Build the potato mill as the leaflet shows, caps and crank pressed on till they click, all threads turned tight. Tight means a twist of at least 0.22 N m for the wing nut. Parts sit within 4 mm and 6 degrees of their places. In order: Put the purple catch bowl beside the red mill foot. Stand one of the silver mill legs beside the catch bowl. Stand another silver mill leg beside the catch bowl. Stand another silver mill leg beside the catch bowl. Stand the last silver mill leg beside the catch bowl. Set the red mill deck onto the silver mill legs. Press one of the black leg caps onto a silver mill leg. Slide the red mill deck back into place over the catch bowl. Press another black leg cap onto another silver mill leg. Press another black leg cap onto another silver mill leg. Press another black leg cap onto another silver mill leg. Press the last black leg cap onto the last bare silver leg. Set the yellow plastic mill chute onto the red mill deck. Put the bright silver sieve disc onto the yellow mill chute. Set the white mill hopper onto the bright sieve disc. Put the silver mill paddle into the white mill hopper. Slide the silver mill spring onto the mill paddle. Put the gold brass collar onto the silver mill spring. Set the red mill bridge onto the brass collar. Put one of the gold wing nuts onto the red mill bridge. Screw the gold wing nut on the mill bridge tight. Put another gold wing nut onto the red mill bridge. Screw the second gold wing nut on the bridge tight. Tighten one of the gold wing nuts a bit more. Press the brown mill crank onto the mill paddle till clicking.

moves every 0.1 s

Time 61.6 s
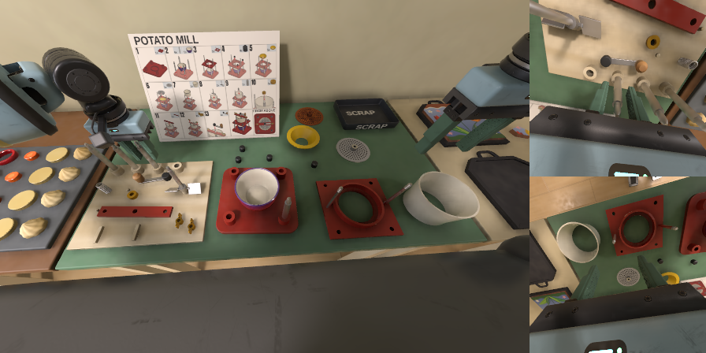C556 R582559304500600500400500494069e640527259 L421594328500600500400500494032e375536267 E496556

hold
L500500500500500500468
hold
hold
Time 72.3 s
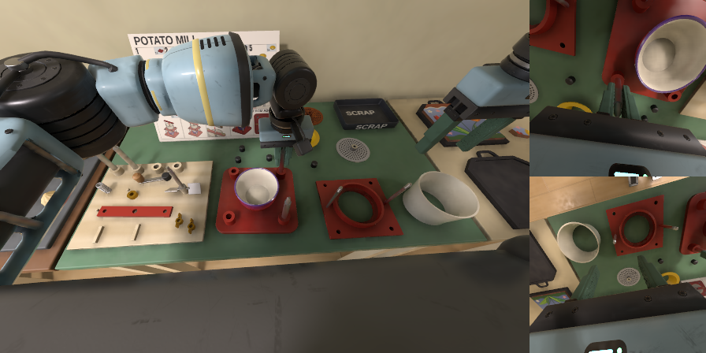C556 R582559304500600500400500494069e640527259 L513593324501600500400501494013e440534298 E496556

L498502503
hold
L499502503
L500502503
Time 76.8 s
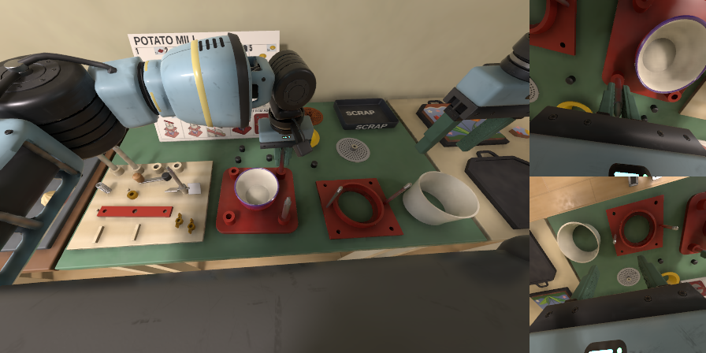C556 R582559304500600500400500494069e640527259 L513593324502600501400502493013e440534298 E496556

L500501501500500500500
L501499501
hold
L502501500501500500500
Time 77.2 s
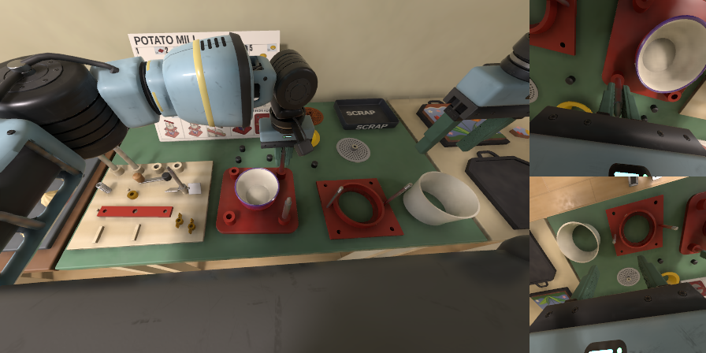C556 R582559304500600500400500494069e640527259 L513593323501600500400501493013e440534298 E496556

hold
L501502500
hold
L504502500
L505502499
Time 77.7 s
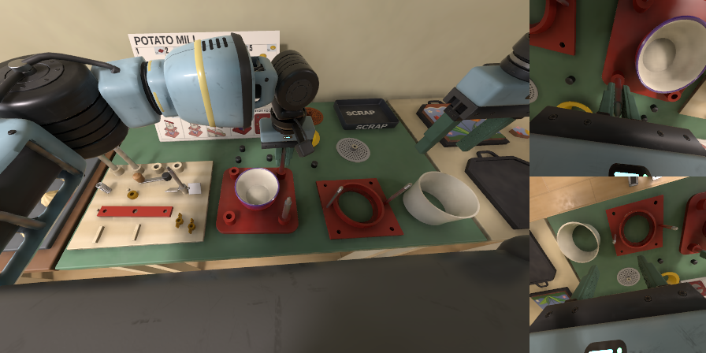C556 R582559304500600500400500494069e640527259 L514593324500600501400500493013e441534298 E496556

L505502499
hold
L504501498
L503500498
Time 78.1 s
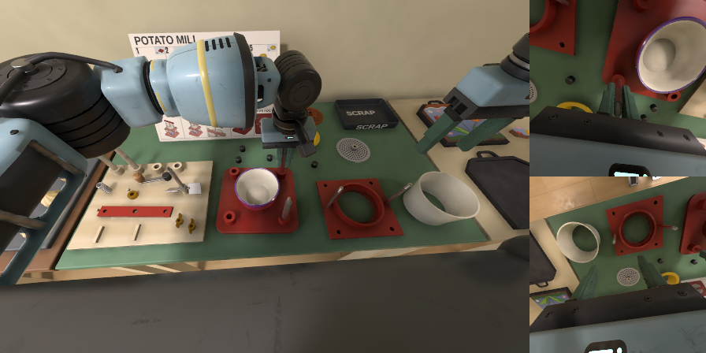C556 R582559304500600500400500494069e640527259 L514593323500600502400500493013e442534298 E496556

L502499498
L501498498
L501499499
L501500499
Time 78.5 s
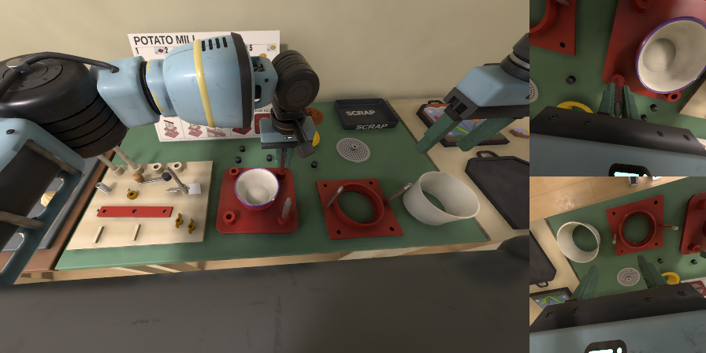C556 R582559304500600500400500494069e640527259 L514593323501600502400501493013e441534298 E496556

L501502499
hold
L501503499
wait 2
L500502499
hold
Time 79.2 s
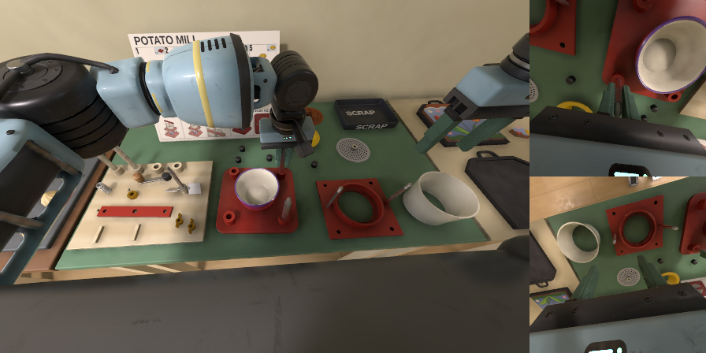C556 R582559304500600500400500494069e640527259 L513593323501600502400501493013e440534298 E496556

hold
L500502500
L499502499
L498502500
hold
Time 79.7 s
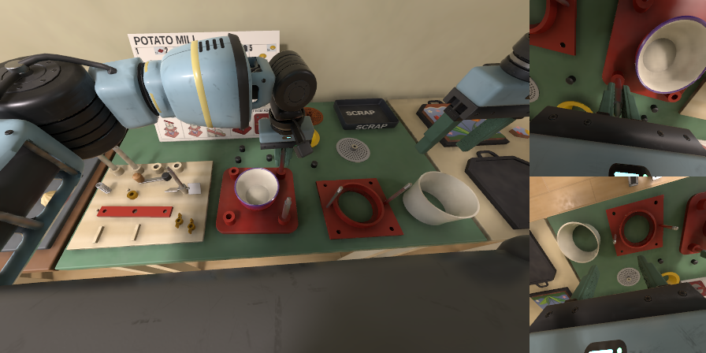C556 R582559304500600500400500494069e640527259 L513593323502600502400502493013e439534298 E496556

L497502501
hold
L496502502
L495502503
hold
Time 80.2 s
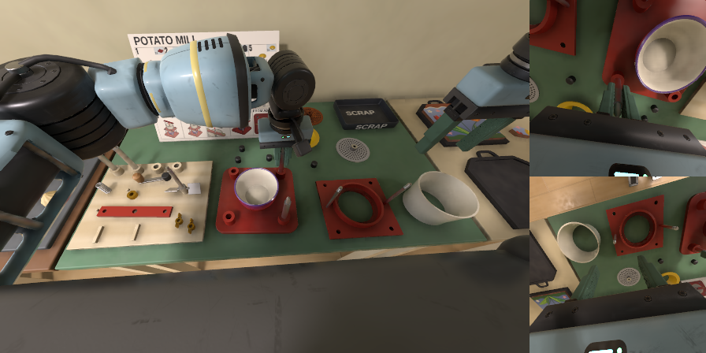C556 R582559304500600500400500494069e640527259 L513593324502600501400502494013e439534298 E496556

hold
L497503503
L498503502
L499502502501499501500
L500502501
